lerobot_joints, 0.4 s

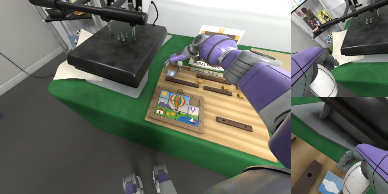R joints 90 41 -68 37 112 -62 -75, 618 -340 37, 0 0 -100, 57 82 0, 62, tips 15 8 124, 24 85 126, 6 86 125, -10 40 66. L joints 108 66 -28 138 92 -115 62, 357 239 408, 0 0 -100, -100 0 0, 96, tips 15 12 123, 21 -106 124, 4 -106 125, -13 -107 122. Torso joints 420. Base. Head -16 57. Camera 158 -19 519, 53 -15 -84, -28 -96 0
{"right_j1.pos": 89.8, "right_j2.pos": 41.0, "right_j3.pos": -67.9, "right_j4.pos": 37.1, "right_j5.pos": 111.7, "right_j6.pos": -61.7, "right_j7.pos": -74.8, "right_grip.pos": 65, "right_thumb_x.pos": 14.8, "right_thumb_y.pos": 8.0, "right_thumb_z.pos": 124.4, "right_index_x.pos": 23.7, "right_index_y.pos": 85.3, "right_index_z.pos": 125.6, "right_middle_x.pos": 6.2, "right_middle_y.pos": 85.7, "right_middle_z.pos": 125.4, "right_ring_x.pos": -9.9, "right_ring_y.pos": 40.1, "right_ring_z.pos": 66.2, "left_j1.pos": 107.8, "left_j2.pos": 65.9, "left_j3.pos": -27.9, "left_j4.pos": 137.8, "left_j5.pos": 91.7, "left_j6.pos": -114.9, "left_j7.pos": 62.5, "left_grip.pos": 100, "left_thumb_x.pos": 15.0, "left_thumb_y.pos": 12.0, "left_thumb_z.pos": 123.1, "left_index_x.pos": 21.1, "left_index_y.pos": -105.7, "left_index_z.pos": 124.2, "left_middle_x.pos": 4.0, "left_middle_y.pos": -106.2, "left_middle_z.pos": 125.3, "left_ring_x.pos": -12.5, "left_ring_y.pos": -106.9, "left_ring_z.pos": 121.5, "t1.pos": 419.5, "forward.pos": 0.0, "left.pos": 0.0, "turn_left.pos": 0.0, "pan.pos": -16.1, "tilt.pos": 56.9}

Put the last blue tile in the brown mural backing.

{"right_j1.pos": 89.2, "right_j2.pos": 39.2, "right_j3.pos": -67.2, "right_j4.pos": 33.6, "right_j5.pos": 111.9, "right_j6.pos": -61.8, "right_j7.pos": -77.4, "right_grip.pos": 65, "right_thumb_x.pos": 14.3, "right_thumb_y.pos": 7.8, "right_thumb_z.pos": 124.4, "right_index_x.pos": 23.7, "right_index_y.pos": 85.5, "right_index_z.pos": 125.6, "right_middle_x.pos": 6.1, "right_middle_y.pos": 85.1, "right_middle_z.pos": 125.4, "right_ring_x.pos": -9.9, "right_ring_y.pos": 39.8, "right_ring_z.pos": 66.2, "left_j1.pos": 107.8, "left_j2.pos": 66.0, "left_j3.pos": -27.9, "left_j4.pos": 137.8, "left_j5.pos": 91.7, "left_j6.pos": -114.9, "left_j7.pos": 62.5, "left_grip.pos": 100, "left_thumb_x.pos": 15.0, "left_thumb_y.pos": 12.0, "left_thumb_z.pos": 123.1, "left_index_x.pos": 21.1, "left_index_y.pos": -105.7, "left_index_z.pos": 124.2, "left_middle_x.pos": 4.0, "left_middle_y.pos": -106.2, "left_middle_z.pos": 125.3, "left_ring_x.pos": -12.5, "left_ring_y.pos": -106.9, "left_ring_z.pos": 121.5, "t1.pos": 419.5, "forward.pos": 0.1, "left.pos": 0.1, "turn_left.pos": 0.0, "pan.pos": -16.1, "tilt.pos": 56.9}
